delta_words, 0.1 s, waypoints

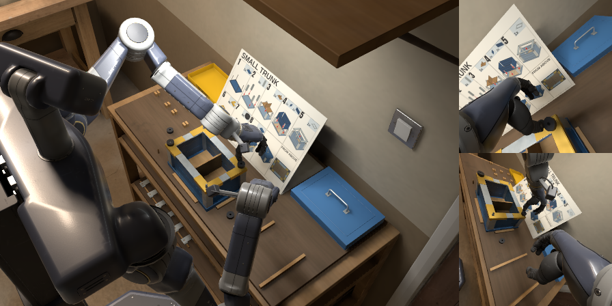R 65 1004 665, 0 100 0, 25 0 97, 34, tips 15 22 124, 23 71 126, 7 72 125, -10 40 66, -21 39 59. L 64 1082 919, -1 100 0, -84 -1 -54, 54, tips 10 -11 124, 24 -80 125, 6 -80 125, -10 -40 66, -21 -39 60. Base. Camera 1222, 0 76 65, 100 0 0

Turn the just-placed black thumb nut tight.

R right 0 ccw 1 close 1t500500501r500500499l499500499 L right 11 near 7 ccw 1 close 3t504496501i500500500m500500500r500500500l500500500 B501500500
